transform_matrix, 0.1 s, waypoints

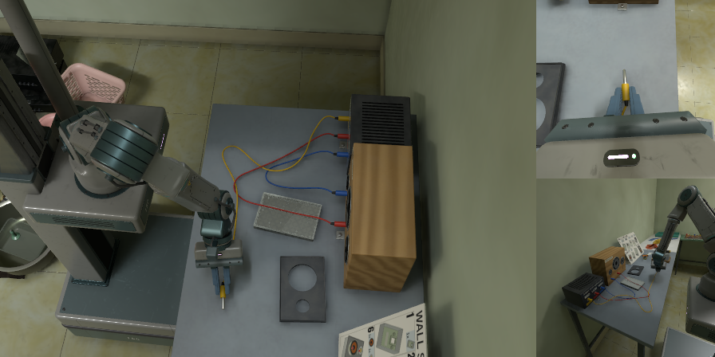R 396 -258 834, 11 -61 -78, -98 -18 0, 13. Camera 602 -754 2252, -8 50 -86, 99 11 -3
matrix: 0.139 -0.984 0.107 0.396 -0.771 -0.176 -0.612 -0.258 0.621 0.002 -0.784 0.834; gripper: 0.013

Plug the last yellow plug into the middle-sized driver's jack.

matrix: 0.219 -0.961 0.169 0.401 -0.752 -0.277 -0.598 -0.256 0.621 0.004 -0.783 0.854; gripper: 0.000
